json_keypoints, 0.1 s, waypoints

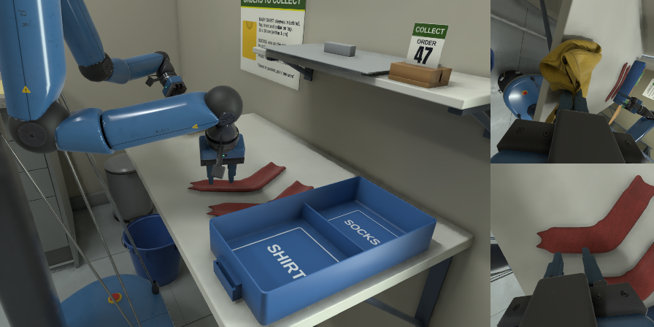R 362 -200 871, 14 40 -90, 95 -32 0, 37. L 450 332 874, 14 -69 -71, 15 -69 71, 7. Base. Camera 73 -860 1257, 43 79 -44, 88 -47 1
{"right": {"points": [345.1, -248.5, 979.4, 335.1, -191.1, 870.7, 388.9, -209.5, 870.9]}, "left": {"points": [432.9, 414.5, 959.2, 452.1, 322.3, 883.7, 448.1, 341.0, 864.6]}, "base": [0.0, 0.0, 0.000]}

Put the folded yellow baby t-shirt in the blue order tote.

{"right": {"points": [345.1, -248.5, 980.2, 335.1, -191.1, 871.5, 389.0, -209.5, 871.7]}, "left": {"points": [437.8, 392.4, 979.0, 454.7, 311.5, 891.2, 450.6, 330.6, 876.2]}, "base": [0.3, 0.0, 0.000]}
